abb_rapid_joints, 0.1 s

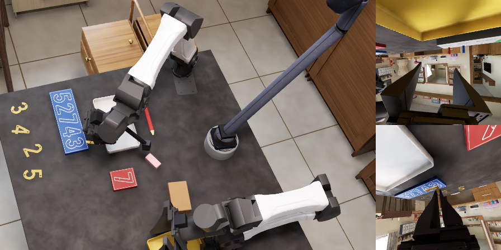R joints 49 21 94 46 122 57, 378 -26 68, 58 -15 -80, 24 97 -1, 7. L joints -4 -72 165 24 81 -20, 277 302 86, 89 -10 -44, 23 94 25, 75. Camera 496 643 1339, -26 -46 -85, -96 21 18
T_ROB_R: MoveAbsJ [48.9,21.1,94.1,46.2,122.3,57.5], vmax, fine, tool0;
T_ROB_R: g_MoveTo 6.7;
T_ROB_L: MoveAbsJ [-3.5,-72.3,165.2,23.7,81.2,-20.3], vmax, fine, tool0;
T_ROB_L: g_MoveTo 75.0;

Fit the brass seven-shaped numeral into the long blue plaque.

T_ROB_R: MoveAbsJ [42.3,18.2,98.9,40.6,119.6,49.7], vmax, fine, tool0;
T_ROB_R: g_MoveTo 0.0;
